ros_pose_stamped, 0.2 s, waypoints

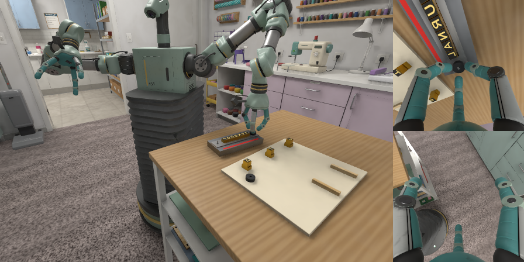R 418 -220 1026, 61 31 -73, 10 -95 -31, 142, tips 0 -82 147, 71 41 147, -71 41 147. L 200 480 838, 0 0 -100, -57 -82 1, 28, tips 0 23 146, 17 -13 146, -19 -10 146. Base. Camera 946 503 1166, -85 -31 -43, -34 94 -1
right_pose: {position: {x: 0.4184, y: -0.2202, z: 1.0257}, orientation: {x: -0.931, y: 0.003, z: -0.326, w: 0.165}}
right_gripper: {position: 0.1421}
right_thumb: {thumb_x: 0.0000, thumb_y: -0.0818, thumb_z: 0.1467}
right_index: {index_x: 0.0707, index_y: 0.0408, index_z: 0.1467}
right_middle: {middle_x: -0.0707, middle_y: 0.0408, middle_z: 0.1467}
left_pose: {position: {x: 0.1999, y: 0.4797, z: 0.8382}, orientation: {x: 0.954, y: -0.299, z: 0.000, w: 0.003}}
left_gripper: {position: 0.0280}
left_thumb: {thumb_x: 0.0000, thumb_y: 0.0226, thumb_z: 0.1464}
left_index: {index_x: 0.0174, index_y: -0.0130, index_z: 0.1464}
left_middle: {middle_x: -0.0190, middle_y: -0.0103, middle_z: 0.1464}
base: {forward: 0.0000, left: 0.0000, turn_left: 0.000}

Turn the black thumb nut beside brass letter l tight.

right_pose: {position: {x: 0.4182, y: -0.2204, z: 1.0256}, orientation: {x: -0.931, y: 0.003, z: -0.326, w: 0.165}}
left_pose: {position: {x: 0.1999, y: 0.4793, z: 0.8399}, orientation: {x: 0.997, y: -0.076, z: 0.000, w: 0.003}}
left_gripper: {position: 0.0339}
left_thumb: {thumb_x: 0.0000, thumb_y: 0.0240, thumb_z: 0.1465}
left_index: {index_x: 0.0212, index_y: -0.0123, index_z: 0.1463}
left_middle: {middle_x: -0.0213, middle_y: -0.0128, middle_z: 0.1466}
base: {forward: 0.0001, left: -0.0001, turn_left: 0.000}
